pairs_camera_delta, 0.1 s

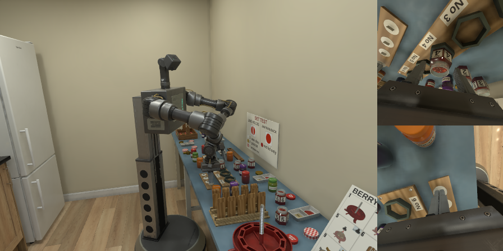R 137 343 1371, 5 97 22, -99 7 -11, 0. L 229 249 1574, 28 96 -6, 77 -18 62, 68. Base. Camera 692, -5 -97 -22

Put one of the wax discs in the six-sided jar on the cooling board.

R: position x=+13 y=-43 z=+26 rotation rx=+0.6 ry=+11.6 rz=+2.8 grip=-1 | L: position x=+0 y=-50 z=+7 rotation rx=+1.0 ry=-0.5 rz=+0.8 | base forward=+0 left=+0 turn_left=+0.0
